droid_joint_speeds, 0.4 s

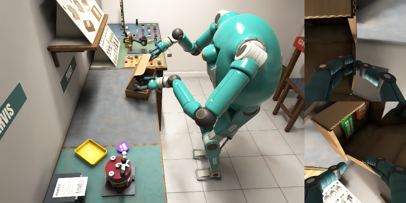R joints 32 32 -15 135 20 -86 -15, 498 -158 176, 75 23 -62, 25 77 58, 43, tips 0 -26 145, 12 26 146, -12 43 148. L joints 48 43 -55 115 -13 -56 -11, 562 65 124, 89 -30 -33, 27 95 -13, 0, tips 0 5 144, 12 -9 146, -12 -10 147. Torso joints 454. Base. Camera 448 1083 838, 2 -77 -63, -100 -3 0

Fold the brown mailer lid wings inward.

[0.62, -0.20, 0.15, -0.32, 0.38, -0.91, 0.88, 0.79, 0.000, 0.000, 0.000, 0.000, -0.002, 0.001, 0.000, -0.032, -0.010, 0.00, 0.00, 0.00, 0.00, 0.00, 0.00, 0.00, 1.00, 0.000, -0.005, -0.004, 0.000, -0.001, 0.003, 0.000, -0.005, 0.006, -0.001, 0.000, 0.000, 0.000]
